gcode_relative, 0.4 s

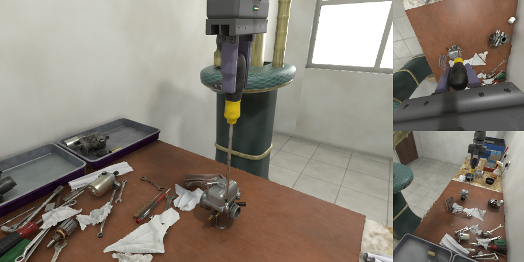R 585 313 352, 1 -3 -100, 100 4 1, 33. Camera 924 500 437, -71 -57 -41, -61 79 -3

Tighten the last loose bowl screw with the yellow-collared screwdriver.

G91 G1 X-3.2 Y-1.3 Z0.7 A0.3 B0.8 C49.8 S23.5
